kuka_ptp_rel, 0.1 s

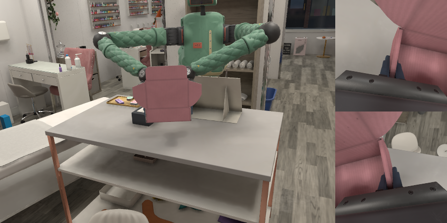R joints 97 53 -113 103 61 -52 59, 884 -322 146, 54 4 -84, 7 -100 0, 9. L joints 98 14 -113 93 61 -68 95, 867 -102 146, 53 5 -85, 8 -100 -1, 9. Torso joints 722. Base. Camera 2197 -76 671, -93 -10 -36, -9 100 -4

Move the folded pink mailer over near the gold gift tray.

R: PTP_REL {A1 -0.04, A2 -0.19, A3 -0.01, A4 -0.17, A5 0.05, A6 -0.05, A7 0.00}
R: GRIP(6.9)
L: PTP_REL {A1 -0.07, A2 0.09, A3 -0.01, A4 -0.10, A5 0.03, A6 0.14, A7 -0.13}
L: GRIP(7.2)
SET_base({forward -6.2, left -9.4, turn_left -1.24})
